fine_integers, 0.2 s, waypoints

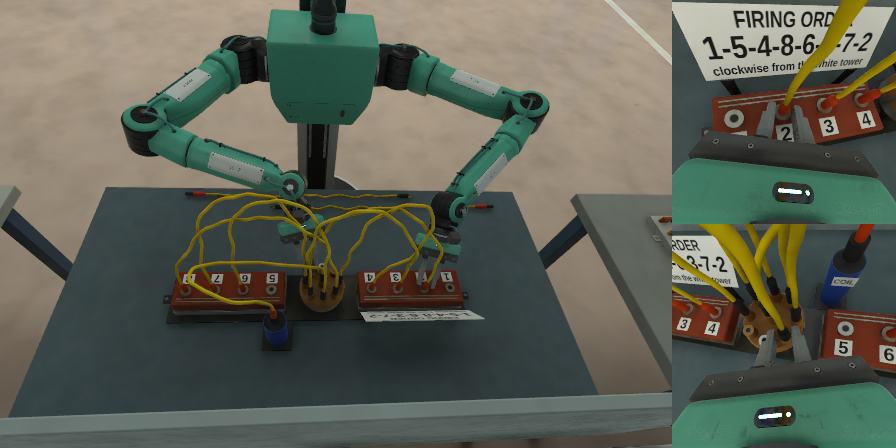R 682 -33 123, 67 21 -71, 31 -95 0, 22. L 715 280 87, 68 -22 -70, -30 -96 1, 24. Base. Camera 1135 -39 945, -58 8 -81, 4 100 7
68191,-3326,12287,-27736,-4373,-11318,2235,71531,28010,8740,27580,-4125,11588,2449,0,0,0

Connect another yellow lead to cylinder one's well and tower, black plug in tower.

68201,-3346,12153,-27750,-4374,-11295,2938,71536,28054,8578,27590,-4132,11570,2949,-10,21,3
